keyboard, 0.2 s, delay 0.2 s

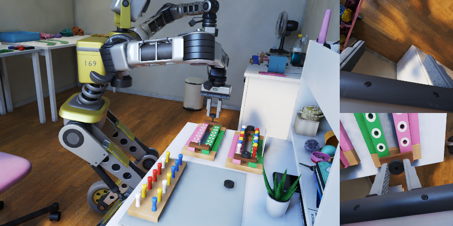R 194 372 1015, 0 100 0, -94 0 33, 27. L 186 175 1342, 0 100 0, -2 0 100, 110. Base. Camera 448, 2 35 94, 100 -5 0

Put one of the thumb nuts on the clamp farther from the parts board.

R> f1 x26
